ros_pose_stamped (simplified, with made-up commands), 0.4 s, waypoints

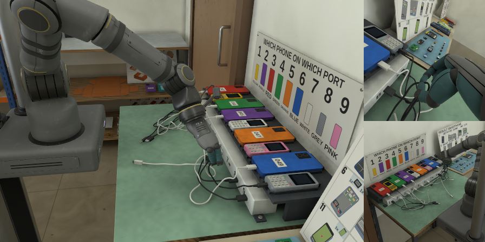R 470 -227 93, 35 1 -94, 4 -100 0, 0, tips 15 28 90, 16 41 91, 5 38 53. Base. Camera 297 -776 502, 14 88 -46, 99 -15 1
pose: {position: {x: 0.4699, y: -0.2270, z: 0.0930}, orientation: {x: -0.984, y: -0.019, z: -0.177, w: 0.004}}
gripper: {position: 0.0000}
thumb: {thumb_x: 0.0147, thumb_y: 0.0284, thumb_z: 0.0901}
index: {index_x: 0.0163, index_y: 0.0405, index_z: 0.0913}
middle: {middle_x: 0.0055, middle_y: 0.0378, middle_z: 0.0527}
base: {forward: 0.0000, left: 0.0000, turn_left: 0.000}

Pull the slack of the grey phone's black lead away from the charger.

pose: {position: {x: 0.4588, y: -0.2619, z: 0.0924}, orientation: {x: -0.973, y: -0.104, z: -0.178, w: 0.106}}
gripper: {position: 0.0004}
thumb: {thumb_x: 0.0159, thumb_y: 0.0377, thumb_z: 0.0859}
index: {index_x: 0.0183, index_y: 0.0321, index_z: 0.0849}
middle: {middle_x: 0.0054, middle_y: 0.0373, middle_z: 0.0529}
base: {forward: 0.0001, left: 0.0001, turn_left: 0.001}
